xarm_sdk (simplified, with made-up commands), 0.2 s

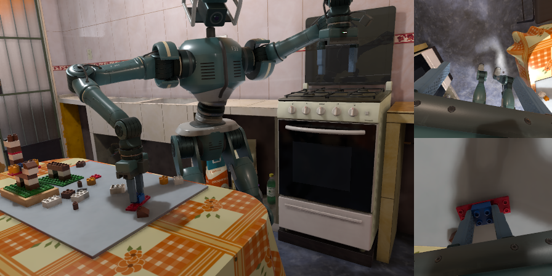R 371 -419 38, 1 0 -100, -76 64 0, 30. L 514 214 373, 0 0 -100, 0 -100 0, 110. Base. Camera 1267 -522 411, -91 35 -23, 37 93 -6
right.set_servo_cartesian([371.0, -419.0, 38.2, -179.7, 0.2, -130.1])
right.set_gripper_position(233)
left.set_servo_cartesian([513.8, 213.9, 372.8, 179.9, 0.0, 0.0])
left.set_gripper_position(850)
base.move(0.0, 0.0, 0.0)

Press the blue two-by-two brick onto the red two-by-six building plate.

right.set_servo_cartesian([371.3, -418.7, 41.2, -179.9, 0.1, -130.0])
right.set_gripper_position(0)
left.set_servo_cartesian([514.9, 212.9, 373.5, 179.9, 0.0, 0.0])
